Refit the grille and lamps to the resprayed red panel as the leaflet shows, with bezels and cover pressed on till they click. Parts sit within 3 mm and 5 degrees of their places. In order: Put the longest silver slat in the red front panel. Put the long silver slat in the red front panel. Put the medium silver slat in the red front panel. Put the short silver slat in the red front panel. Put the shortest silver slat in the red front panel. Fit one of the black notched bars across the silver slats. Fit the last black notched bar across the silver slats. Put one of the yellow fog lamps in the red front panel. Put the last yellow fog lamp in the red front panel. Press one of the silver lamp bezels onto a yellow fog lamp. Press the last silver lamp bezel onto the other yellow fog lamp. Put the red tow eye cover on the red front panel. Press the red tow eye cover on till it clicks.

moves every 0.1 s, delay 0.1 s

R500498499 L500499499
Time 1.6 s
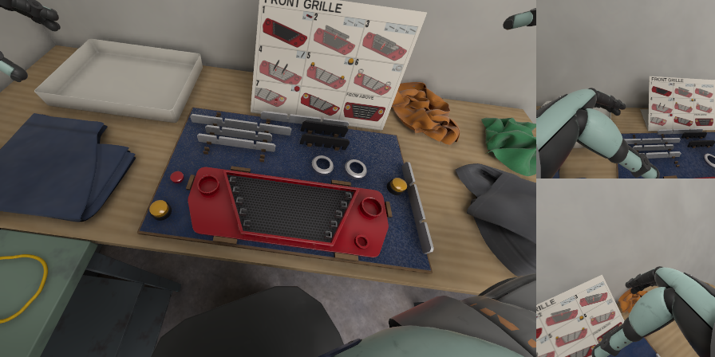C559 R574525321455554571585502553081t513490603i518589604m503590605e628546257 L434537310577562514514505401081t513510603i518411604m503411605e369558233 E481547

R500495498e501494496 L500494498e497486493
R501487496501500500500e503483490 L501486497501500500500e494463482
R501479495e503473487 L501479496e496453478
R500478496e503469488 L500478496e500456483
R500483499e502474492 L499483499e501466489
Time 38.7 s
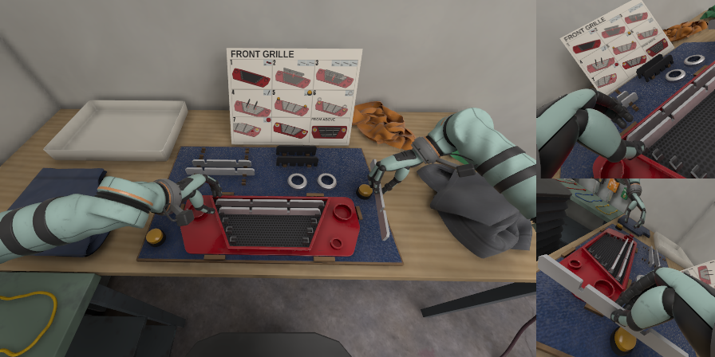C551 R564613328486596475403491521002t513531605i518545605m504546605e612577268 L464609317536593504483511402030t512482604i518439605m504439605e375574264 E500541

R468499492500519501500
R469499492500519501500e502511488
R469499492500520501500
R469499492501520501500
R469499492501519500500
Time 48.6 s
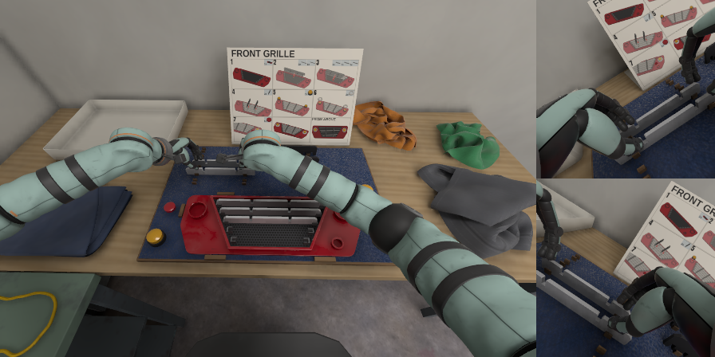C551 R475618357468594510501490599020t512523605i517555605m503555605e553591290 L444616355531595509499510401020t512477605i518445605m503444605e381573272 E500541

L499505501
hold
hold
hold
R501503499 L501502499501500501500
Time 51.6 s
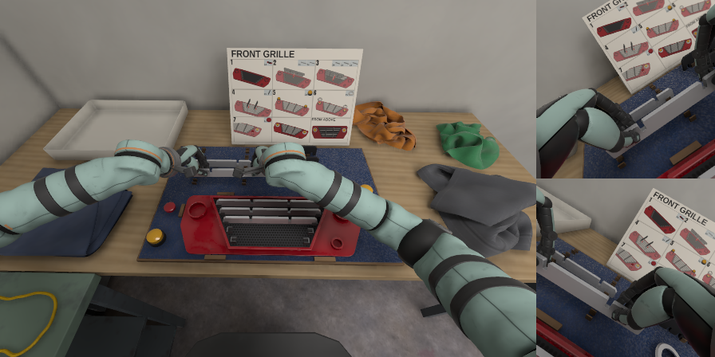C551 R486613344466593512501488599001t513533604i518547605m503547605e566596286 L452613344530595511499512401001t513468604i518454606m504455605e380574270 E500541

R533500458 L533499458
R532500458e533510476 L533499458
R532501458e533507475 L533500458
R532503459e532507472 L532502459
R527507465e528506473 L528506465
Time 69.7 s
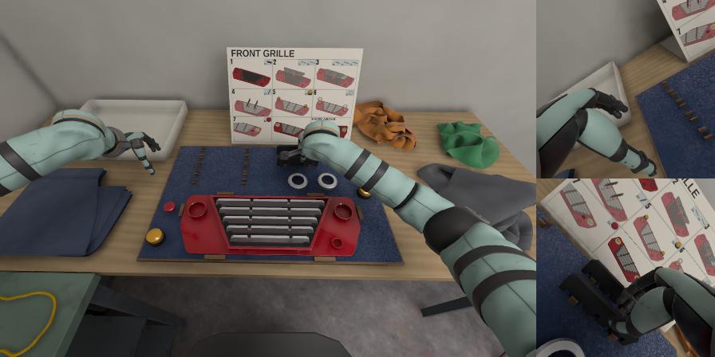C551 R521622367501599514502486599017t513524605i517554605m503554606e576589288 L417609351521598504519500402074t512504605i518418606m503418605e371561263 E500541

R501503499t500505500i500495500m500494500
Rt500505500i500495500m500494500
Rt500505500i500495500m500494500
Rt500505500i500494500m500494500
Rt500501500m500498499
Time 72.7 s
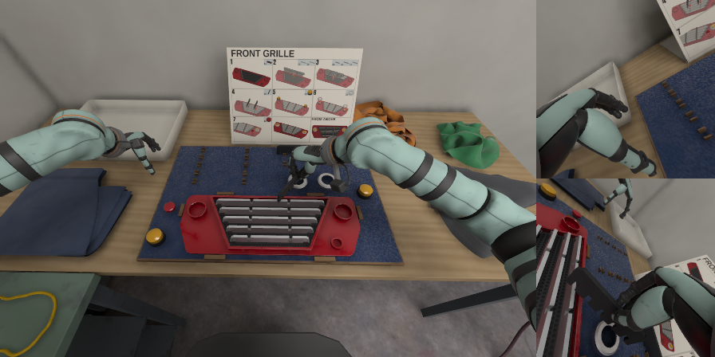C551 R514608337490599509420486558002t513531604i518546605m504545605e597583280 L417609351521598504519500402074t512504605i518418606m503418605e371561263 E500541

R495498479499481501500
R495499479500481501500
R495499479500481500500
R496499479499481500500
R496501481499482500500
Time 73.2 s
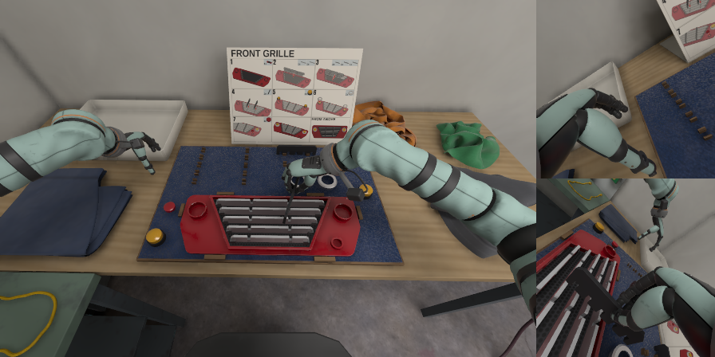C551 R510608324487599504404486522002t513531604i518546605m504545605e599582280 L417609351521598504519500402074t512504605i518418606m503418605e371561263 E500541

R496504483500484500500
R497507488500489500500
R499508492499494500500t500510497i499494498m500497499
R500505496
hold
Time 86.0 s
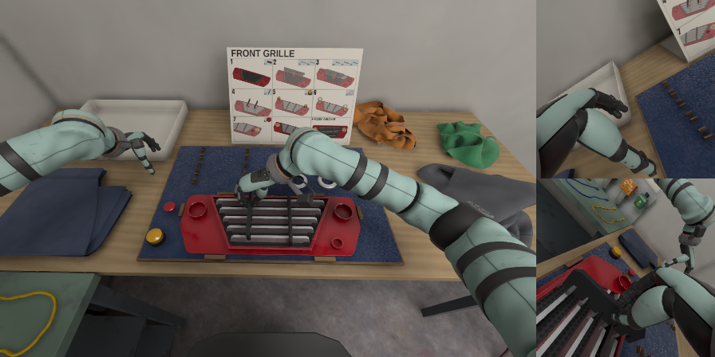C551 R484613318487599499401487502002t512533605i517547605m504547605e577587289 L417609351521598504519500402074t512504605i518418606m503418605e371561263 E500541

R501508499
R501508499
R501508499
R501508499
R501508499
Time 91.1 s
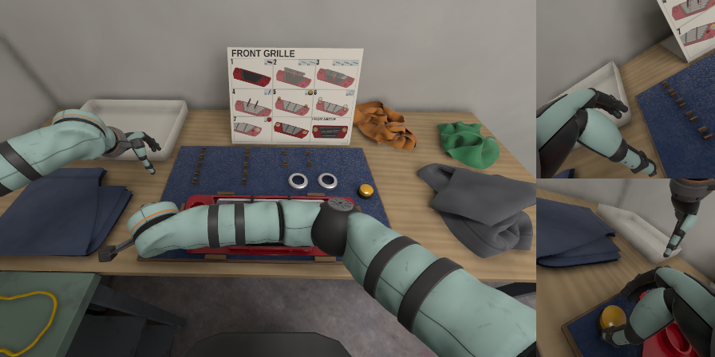C551 R426622304468594492463496593050t512508604i518571606m504571605e524583288 L417609351521598504519500402074t512504605i518418606m503418605e372561264 E500541

R501507499e499495502
R501503499501499501500t500505500i500495500m500495500e499497501
R501500499t500504500i500495500m500495500
R501498499500500500500t500504500i500494500m500495500
Rt500504500i500494500m500495500
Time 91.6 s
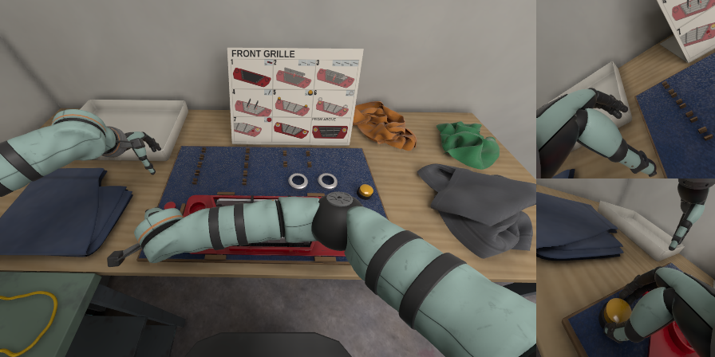C551 R426627304467594492462494592037t513514605i518564606m504564605e524581289 L417609351521598504519500402074t512504605i518418606m503418605e372561264 E500541

Rt500501500i500494500m500495500
Ri500498500m499500500
Rt501507499i500496499m500499500
Rt501513498i499494498m500499499
Rt501515497i499492498m500497499
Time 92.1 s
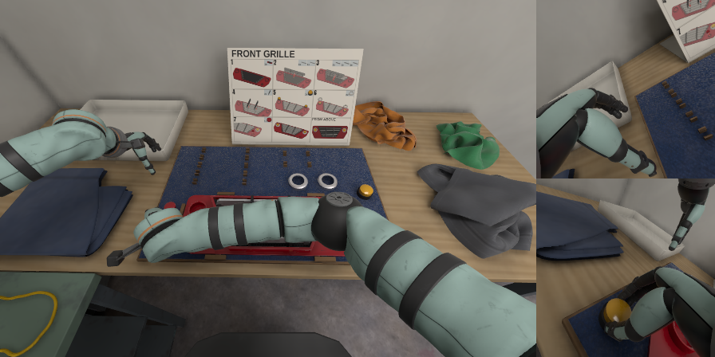C551 R426627304468594492462495592032t513516605i518560606m504560605e524581289 L417609351521598504519500402074t512504605i518418606m503418605e372561264 E500541

R501498499
R501494499t501514497i500490498m500495499
R501488499e499488506
R504481501e501478511
R508477505500500499500e504475512
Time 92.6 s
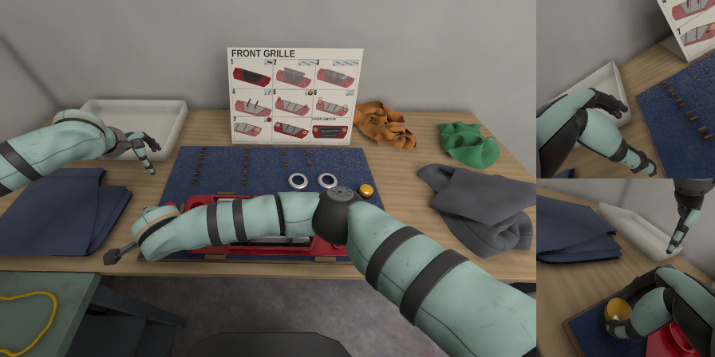C551 R426625304468594492462495592030t513517604i518560606m503560605e524578290 L417609351521598504519500402074t512504605i518418606m503418605e372561264 E500541

R515480512500500498500e511480512
R524486519501500498500e519487512
R531492525501500497500
R533496528501500497500
R531500526501500497500
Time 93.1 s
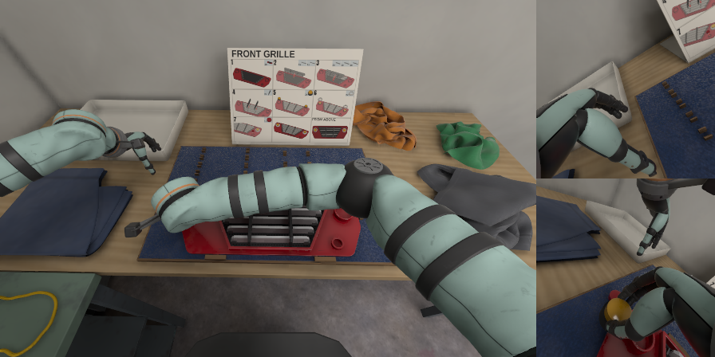C551 R438617314472596493462495592030t513517604i518560606m503560605e533569297 L417609351521598504519500402074t512504605i518418606m503418605e372561264 E500541

R526502521501500497500
R517503513501500498500
R510504507
R505502503
R502500500
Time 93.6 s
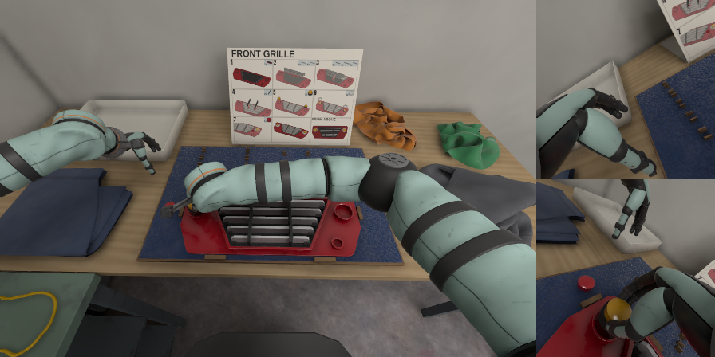C551 R448619323475597495462495592030t513517604i518560606m503560605e542569299 L417609351521598504519500402074t512504605i518418606m503418605e372561263 E500541

hold
hold
R501500498500500501500
R501502498499500502500
R501504499499500503500
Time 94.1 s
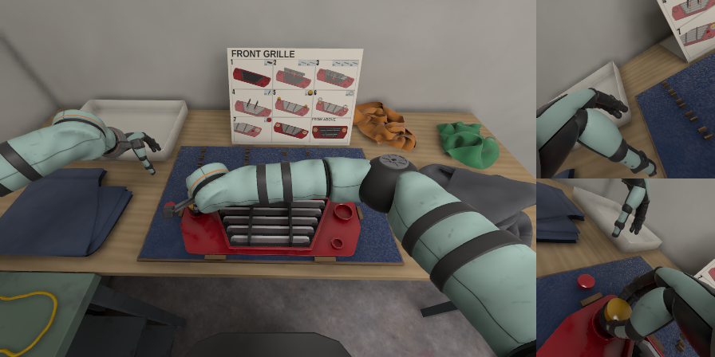C551 R448620323474596494462495592030t513517604i518560606m503560605e543569299 L417609351521598504519500402074t512504605i518418606m503418605e372561264 E500541

R501505499
R501506498
R501506499
R501506499
R501505499e498502500
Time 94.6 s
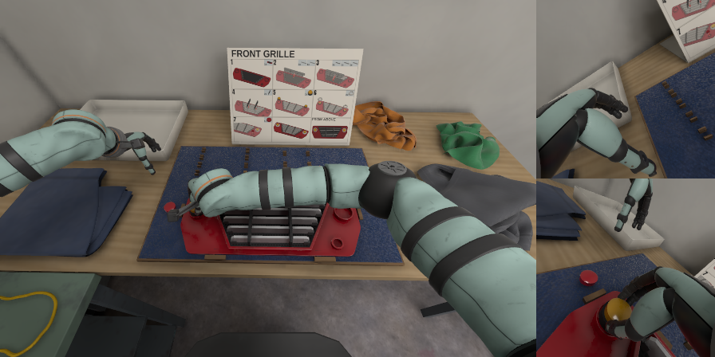C551 R448624323472596494462495592030t513517604i518560606m503560605e544573299 L417609351521598504519500402074t512504605i518418606m503418605e372561264 E500541

R501503499e499500500
Re499500500
hold
hold
R501498499
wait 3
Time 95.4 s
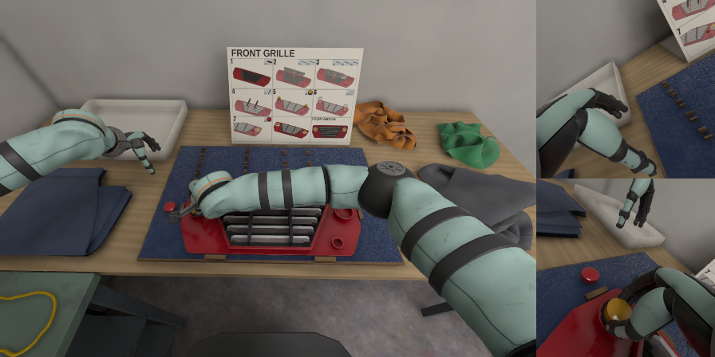C551 R448625323472596494462495592030t513517604i518559606m504560605e543573298 L417609351521598504519500402074t512504605i518418606m503418605e372561264 E500541

Rt500508499i500494499m500497499
Rt500501500i500499500m500499500
Rt500499500i500501500m500501500
Rt500499500i500502500m500502500
Rt500498500i500502500m500503500
Rt500498500i500502500m500504500
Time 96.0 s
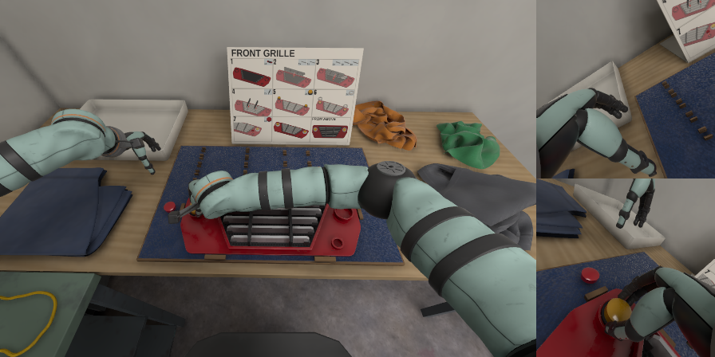C551 R448625323472596494462495592033t512515605i518561606m504561605e543573298 L417609351521598504519500402074t512504605i518418606m503418605e372561263 E500541

Rt500494500i500507500m500508500
Rt500495500
Rm500504500
hold
hold
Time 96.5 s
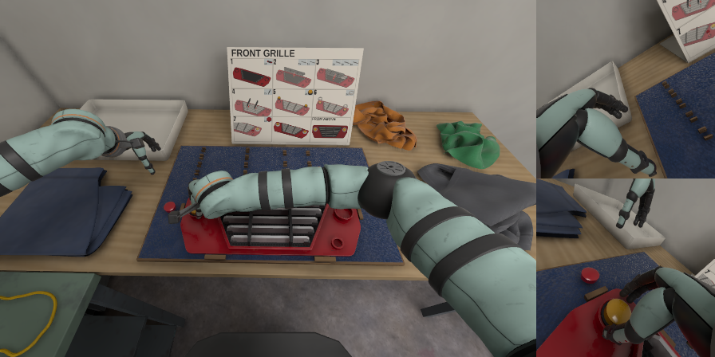C551 R448625323472596494462495592046t512510605i518569606m503569605e543573298 L417609351521598504519500402074t512504605i518418606m503418605e372561263 E500541

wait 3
R501496499 L503498499
R501490499 L508499499
R503482500500501501500 L517500498
R509472500500502501500 L529501498
R519469501500503500500t500498500i499502500m500502500 L539502498
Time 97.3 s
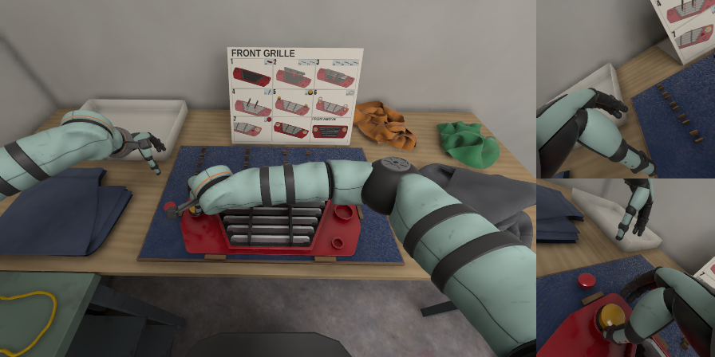C551 R449620323471596494463495593046t512510605i518569606m503569605e544571299 L423610351521598504519500402074t512504605i518418606m503418605e373562265 E500541

R535478503500506500500 L547502498
R548488505500509500500e539491503 L550503498
R554494506499511500500 L551503498
R554498506499511500500 L551503498
R554499505500510500500 L551503498
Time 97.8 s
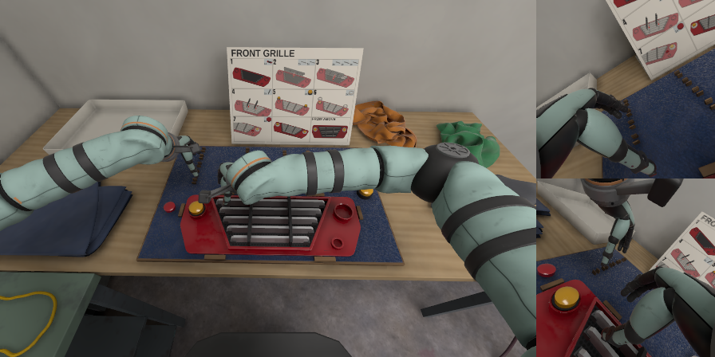C551 R471611326470595498478495597050t512508605i517571606m503571605e562565301 L448612351521598504519500402074t512504605i518418606m503418605e383570277 E500541

R554499505500510499500 L550503498
R555499506499511499500e542494488 L550503498
R555500506499511500500e541492485 L550504498
R555500506500511500500e540494482 L550503498
R555499506500511499500e538493480 L551503497
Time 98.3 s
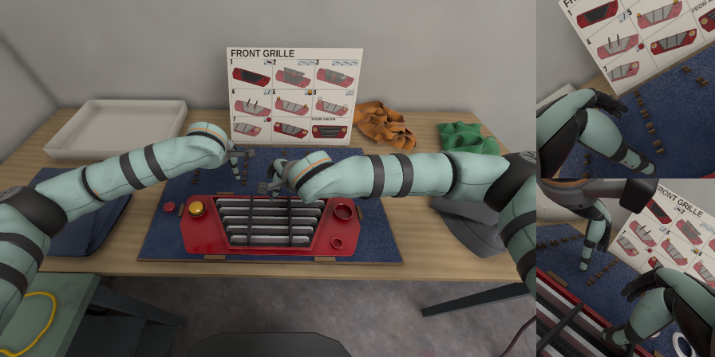C551 R497611330470595504495495600050t512508605i517571606m503571605e586563295 L473615350521598504519500402074t512504605i518418606m503418605e403576289 E500541

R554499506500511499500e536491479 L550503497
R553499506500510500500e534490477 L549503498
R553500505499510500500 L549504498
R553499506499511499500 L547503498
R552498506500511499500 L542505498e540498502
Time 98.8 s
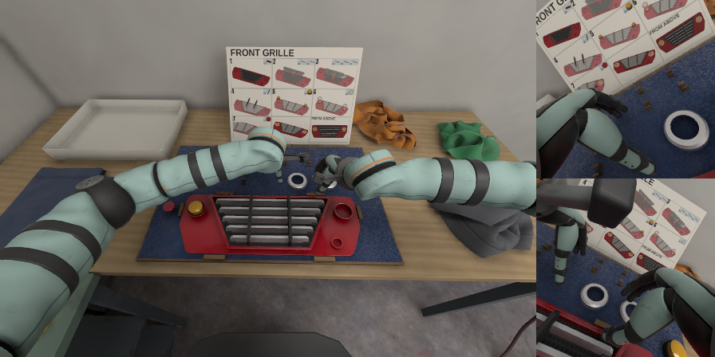C551 R530612334471595510517495598050t512508605i517571606m503571605e606558282 L503618350521598504519500402074t512504605i518418606m503418605e427579296 E500541

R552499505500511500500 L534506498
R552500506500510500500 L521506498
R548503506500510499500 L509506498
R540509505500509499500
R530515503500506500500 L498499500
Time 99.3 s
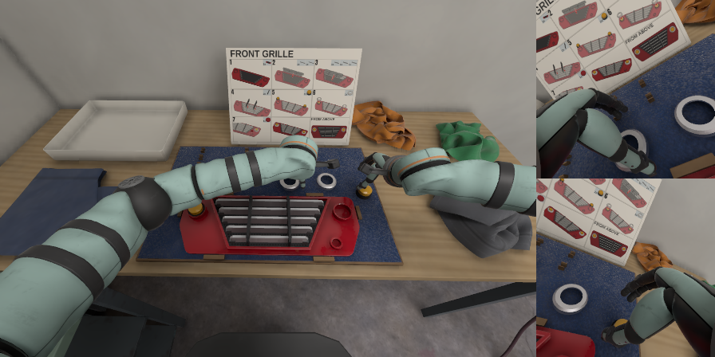C551 R556613338473595515535495594050t512508605i517571606m503571605e618553268 L517622350521598504519500402074t512504605i518418606m503418605e442579296 E500541

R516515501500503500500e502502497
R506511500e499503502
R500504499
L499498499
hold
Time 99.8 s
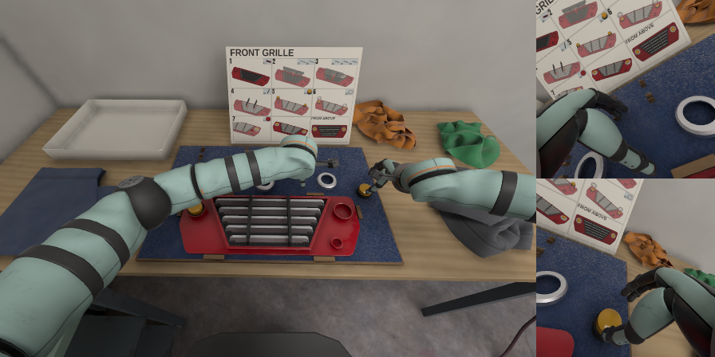C551 R565620339474595516540496591050t512508605i517571606m503571605e620553264 L517622349521598504519500402074t512504605i518418606m503418605e442579296 E500541

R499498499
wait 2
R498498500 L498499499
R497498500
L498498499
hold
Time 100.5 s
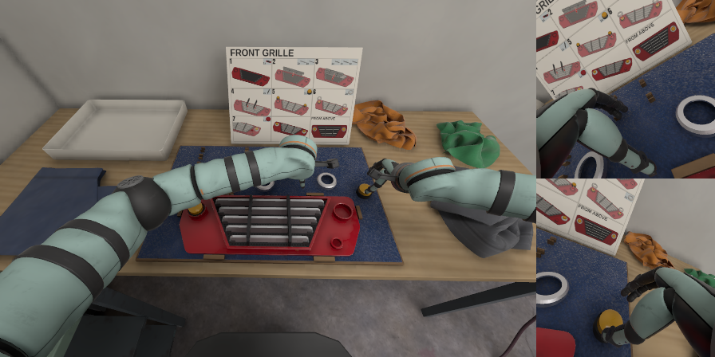C551 R564620339474595516540496591050t512508605i517571606m503571605e620553265 L516622350521598504519500402074t512504605i518418606m503418605e442579296 E500541

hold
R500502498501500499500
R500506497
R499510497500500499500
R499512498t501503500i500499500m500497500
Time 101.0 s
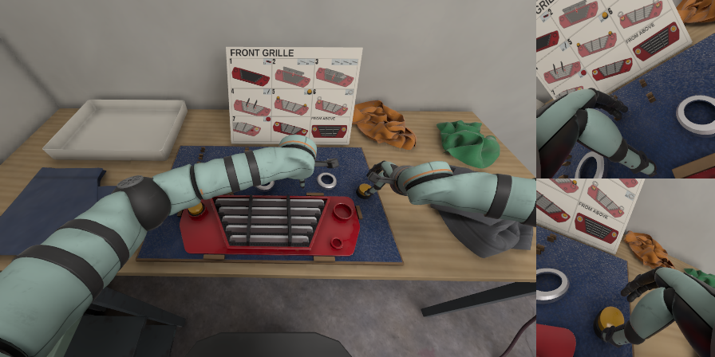C551 R564622339475595516540495591050t512508605i517571606m503571605e620554265 L516622350521598504519500402074t512504605i518418606m503418605e441579296 E500541

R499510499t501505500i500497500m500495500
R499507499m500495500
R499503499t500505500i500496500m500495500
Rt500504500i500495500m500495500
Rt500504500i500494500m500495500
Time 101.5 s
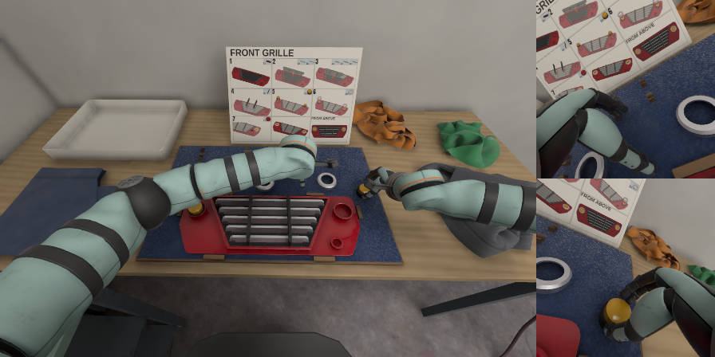C551 R564627339476596516540495591040t513513605i517567606m503565605e619558265 L516622350521598504519500402074t512504605i518418606m503418605e441579296 E500541

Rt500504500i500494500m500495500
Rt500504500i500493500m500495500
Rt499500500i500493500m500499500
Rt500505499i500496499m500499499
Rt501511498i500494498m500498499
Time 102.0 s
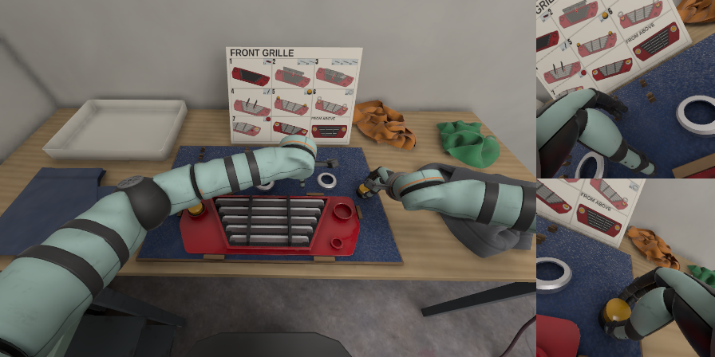C551 R564627339476596516540495591032t513515605i517560606m504560606e619558265 L516622350521598504519500402074t512504605i518418606m503418605e442579296 E500541

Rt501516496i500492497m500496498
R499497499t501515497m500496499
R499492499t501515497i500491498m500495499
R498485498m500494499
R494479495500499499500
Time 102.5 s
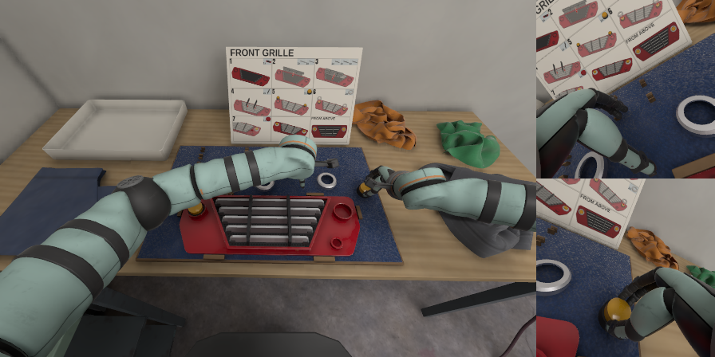C551 R564625339475596516540495591030t513517604i518560605m503560605e619557265 L516622350521598504519500402074t512504605i518418606m503418605e441579296 E500541

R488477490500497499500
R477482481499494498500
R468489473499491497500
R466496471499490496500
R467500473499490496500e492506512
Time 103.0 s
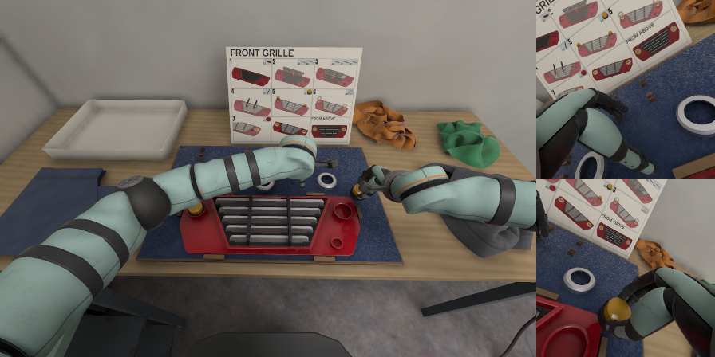C551 R553617329478597513530494595030t513517604i518560605m503559605e619554265 L516622350521598504519500402074t512504605i518418606m503418605e441579296 E500541

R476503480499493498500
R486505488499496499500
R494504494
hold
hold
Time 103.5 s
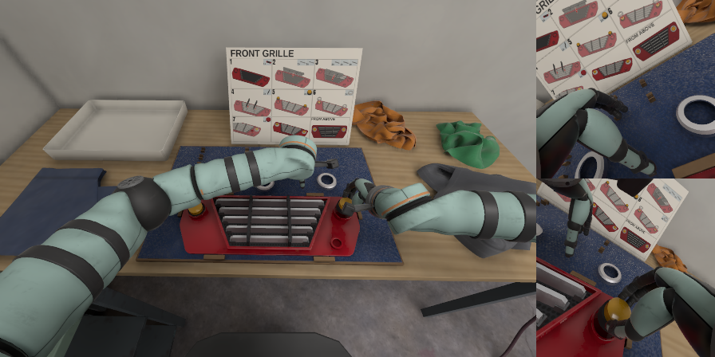C551 R545619322480597510521494598030t513517604i518560605m503559605e616557269 L516622350521598504519500402074t512504605i518418606m503418605e442579296 E500541

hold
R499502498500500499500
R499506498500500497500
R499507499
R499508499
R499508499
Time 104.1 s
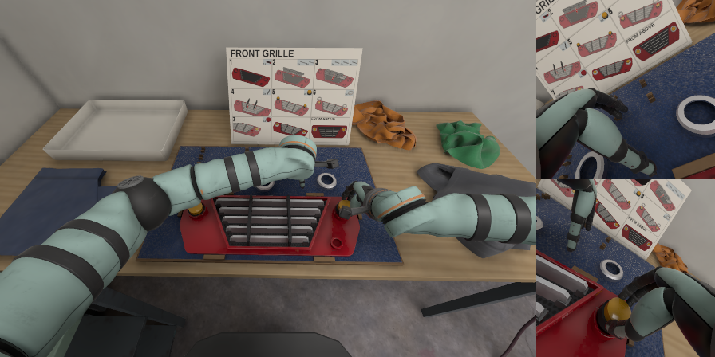C551 R545621322482598510521494598030t513517604i518560605m503559605e616559270 L516622350521598504519500402074t512504605i518418606m503418605e442579296 E500541

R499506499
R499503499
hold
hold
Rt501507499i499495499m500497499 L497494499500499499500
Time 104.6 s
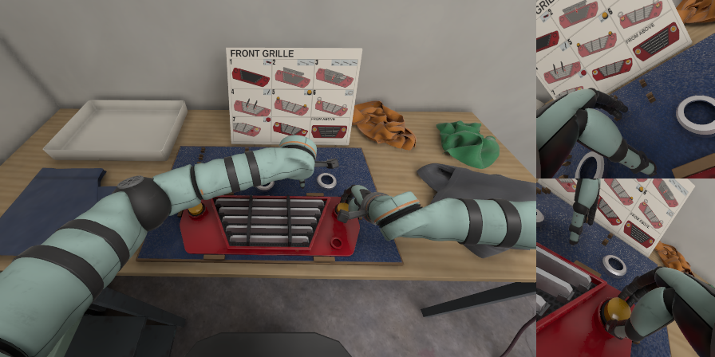C551 R545625322482598510521494598030t513517604i518560605m503559605e615562270 L516622350521598504519500402074t512504605i518418606m503418605e442579296 E500541

Rt500499500i500499500m500499500 L493491499500497500500
Ri500501500m500501500 L483492497500493500500
Rt500498500i500502500m500502500 L473494496500488500500
Rt500498500i500502500m500503500 L467496496500485500500
R499498498t500497500i500502500m500503500 L464499496500483501500e483505498
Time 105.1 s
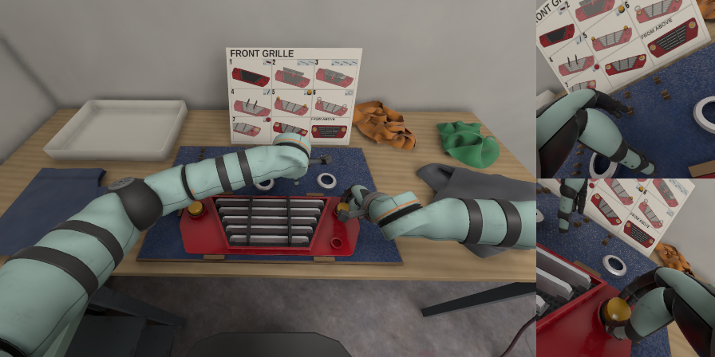C551 R545625322482598510521494598033t513516604i518562606m503561605e615562270 L509619349521598507529500404074t512504605i518418606m503418605e437580296 E500541

R499494499t500492500i500506500m500507500 L465501497499484501500e484504498
R499487500t500494500 L470502497499486501500e487506496
R499477502500501500500t500497500 L479504497500490500500e492505496
R501470506500503500500 L488506497500494500500
R502473519499508500500t500495500i500506500m500506500 L494503498
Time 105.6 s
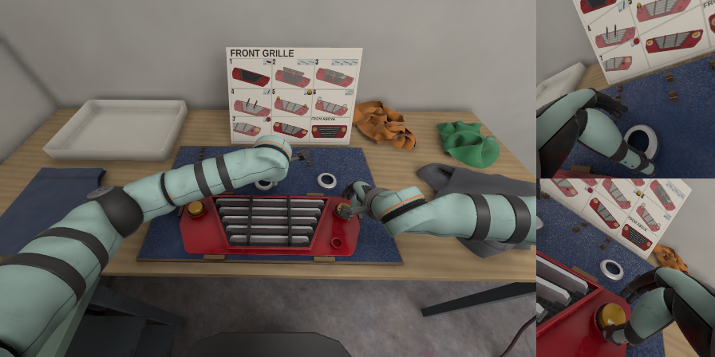C551 R545620322482598510522494597046t513510604i518568606m503568605e616558270 L493621348519598511553500415074t512504605i518418606m503418605e429584294 E500541

R504482531498513501500t500489500i500511500m500512500 L497500499500499501500
R504490537498516501500t500487500i500512500m500513500
R505495538498517501500e481500522
R504497535499515501500
R503498529499513500500
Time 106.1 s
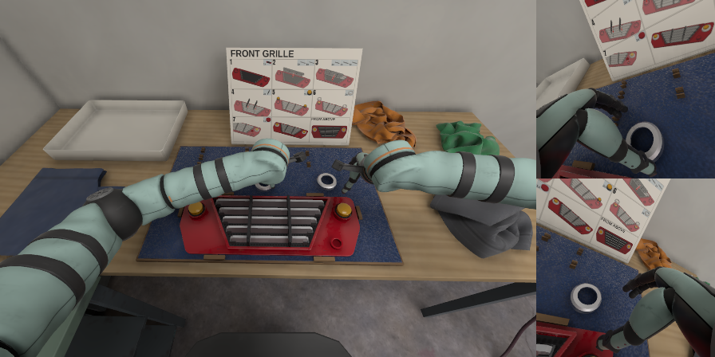C551 R548612339483598510544498590071t513498604i518581606m503581606e610555278 L492622348517598512556500417074t512504605i518418606m503418605e428584293 E500541

R503498520499509500500
R501498512500505500500
R501498505501503500500
hold
R499499499
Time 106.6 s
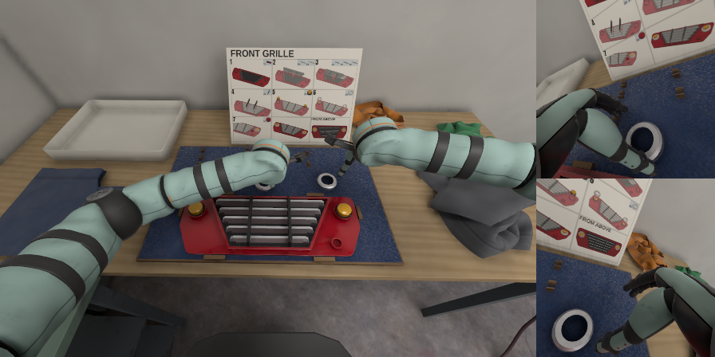C551 R549612349484598511557500582073t513496604i518582606m503582605e604556284 L492622348517598512556500417074t512504605i518418606m503418605e428584293 E500541

hold
hold
hold
L500502499
L500507499
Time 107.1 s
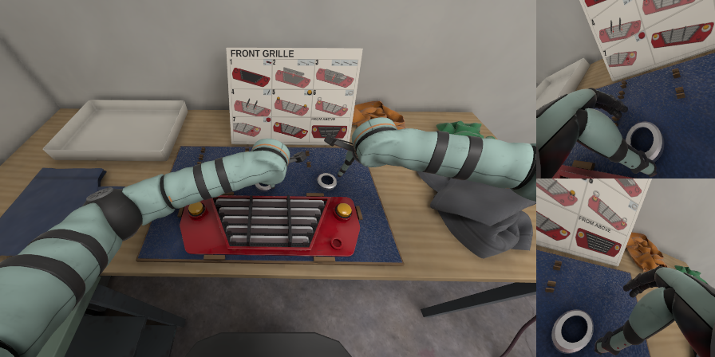C551 R549612350484598512558500582073t513496604i518582606m503582605e604556284 L492622348517598512556500417074t512504605i518418606m503418605e428584293 E500541

L500512499
L500514500i500502499m500503500
L500512499t500497499i500504499m500505500
L499508499i500504500m500506501
L499503499i500506500m500505500
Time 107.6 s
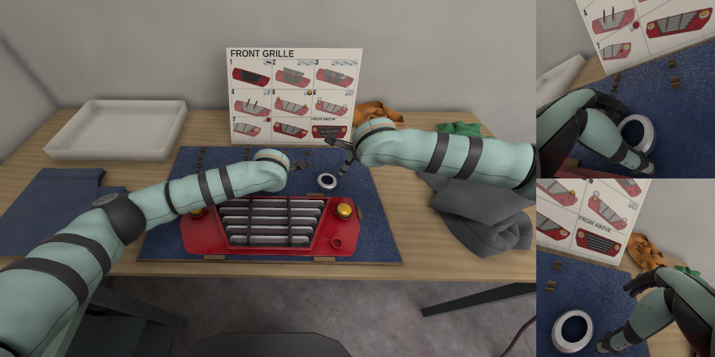C551 R549612350484598512558500582073t513496604i518582606m503582605e604556284 L492629348517598512556500417068t512502605i518421605m503422605e429587292 E500541

Lt500496500i500507500m500505500
Lt500494500m500505500
Lt500494500i500506500m500505500
Lt500495500i500506500m500505500
Lt501500500i500501500m500505500
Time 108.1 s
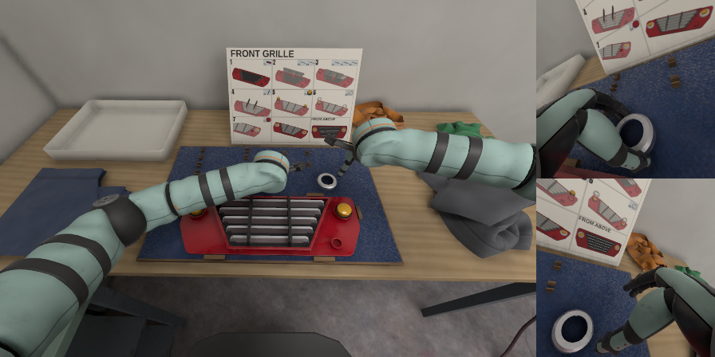C551 R549612350484598512558500582073t513496604i518582606m503582605e604556284 L492630348517598512555501417057t512496604i518429605m504426605e429587292 E500541

Lm500505500
Lm500505500
Lt500499500
Lm500505500
Lt500490500i500506500m500502500
Lt501474497i499516498m500507499
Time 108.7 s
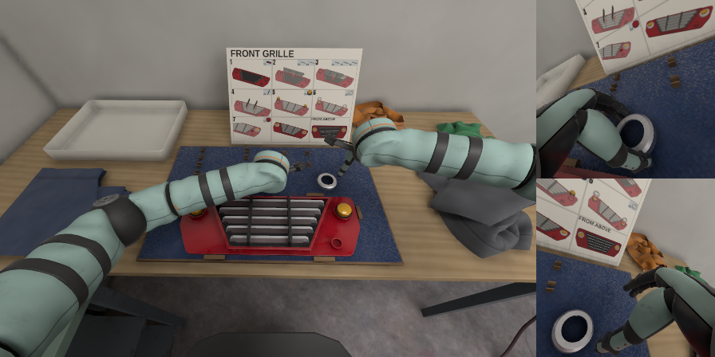C551 R549612350484598512558500582073t513496604i518582606m503582605e604556284 L492630348517598512555501417055t513497604i518429605m504430605e429587292 E500541

L499494498t503460492i499525496m500512498
L499487499t503458489i499527494m500514497
L499479499t503458488i499528493m500516496
L499473498i499528493m500516497
L495472496500502500500e493489505
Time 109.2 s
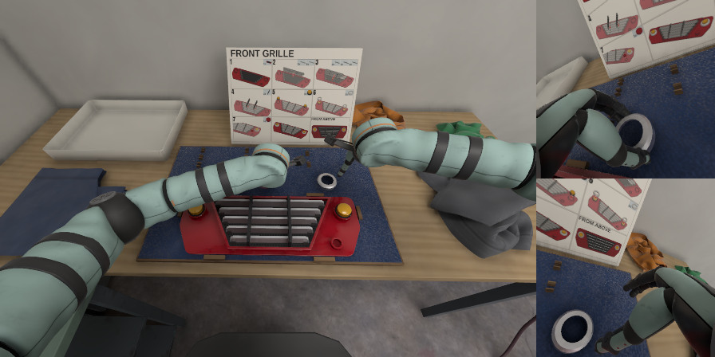C551 R549612350484598512558500582073t513496604i518582606m503582605e604556284 L492625348517598512556500417050t513493605i518431605m503430605e429586293 E500541

L488474493500503500500e485489504
L477481488500505500500
L467487483500508500500
L460493479499510500500
L457497476499510500500
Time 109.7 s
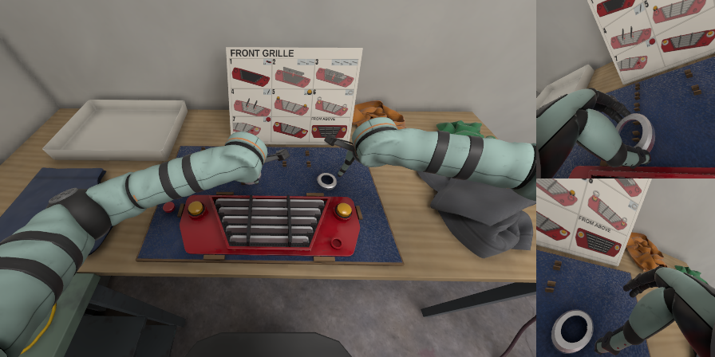C551 R549612349484598512558500582073t513496604i518582606m503582605e604556284 L481613342519598510547501412050t513493605i518431605m503430605e416582292 E500541

L456499475500511500500
L455500475499511500500
L456500477499511500500
L458502478499511501500
L465506480500509501500
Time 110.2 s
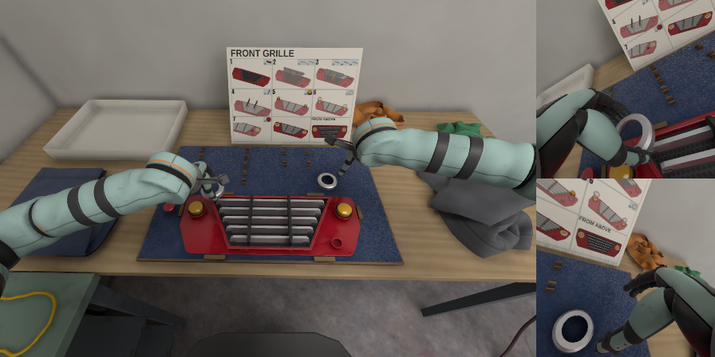C551 R549612350484598512558500582073t513496604i518582606m503582605e604556284 L457613329521598506527500404050t513493605i518431605m503430605e388580277 E500541

L473510484500506500500
L484511491499504500500
L493510496
L498506498
hold
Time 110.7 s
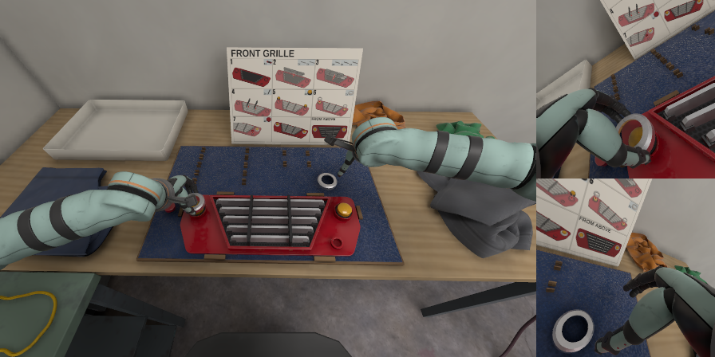C551 R549612350484598512558500582073t513496604i518582606m503582605e604556284 L447619323521598503519500402050t513493605i518431605m503430605e376578264 E500541

L500499499
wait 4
L501498500
hold
hold
hold
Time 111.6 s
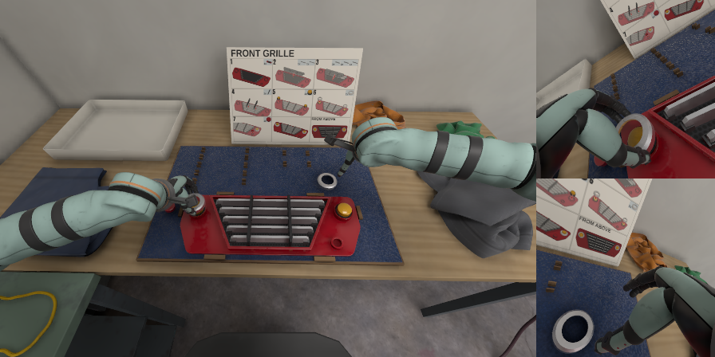C551 R549612350484598512558500582073t513496604i518582606m503582605e604556284 L447619324521598503519499402050t513493605i518431605m503430605e376578263 E500541

L501502498501500501500
L502506498501500502500
L502508499
L501508499e502502501
L500508499
